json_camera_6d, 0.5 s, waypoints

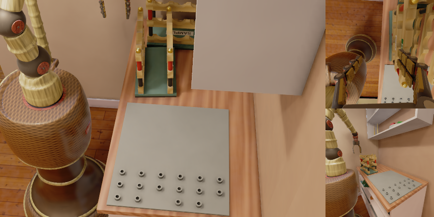R -207 -419 1856, 2 68 74, 100 -2 -1, 90. Base. Camera 1484, -1 -65 -76
{"arm": {"position": [-0.207, -0.419, 1.856], "rotation": [-0.004, -0.737, 0.676, 1.000, -0.016, -0.012], "gripper": 0.090}, "base": [0.000, 0.000, 0.000]}

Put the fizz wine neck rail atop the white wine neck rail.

{"arm": {"position": [-0.226, -0.420, 1.857], "rotation": [-0.004, -0.737, 0.676, 1.000, -0.012, -0.006], "gripper": 0.090}, "base": [0.000, 0.000, 0.000]}
